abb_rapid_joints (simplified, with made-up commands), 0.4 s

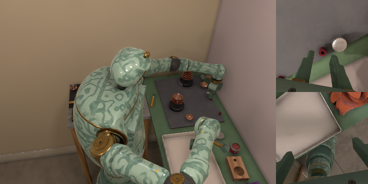R joints 119 33 -107 115 -101 94 -131, 395 -116 263, 0 0 -100, 0 -100 0, 110. L joints 60 51 -54 53 100 -101 3, 518 514 54, 0 -1 -100, 42 91 -1, 30. Torso joints 392. Base. Camera 247 -686 1168, -14 71 -69, 98 19 0
T_ROB_R: MoveAbsJ [119.2,32.7,-107.2,114.9,-100.8,94.1,-130.9], v10, fine, tool0;
T_ROB_R: g_MoveTo 110.0;
T_ROB_L: MoveAbsJ [60.0,51.1,-53.6,52.9,100.3,-101.0,2.7], v10, fine, tool0;
T_ROB_L: g_MoveTo 30.4;
Set_torso [391.7];
Set_base [0.0,0.0,0.0];

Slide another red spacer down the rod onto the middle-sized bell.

T_ROB_R: MoveAbsJ [119.2,32.7,-107.2,114.9,-100.8,94.1,-131.0], v10, fine, tool0;
T_ROB_L: MoveAbsJ [59.2,50.3,-53.6,51.6,98.7,-98.8,1.3], v30, fine, tool0;
Set_base [0.1,0.0,0.0];
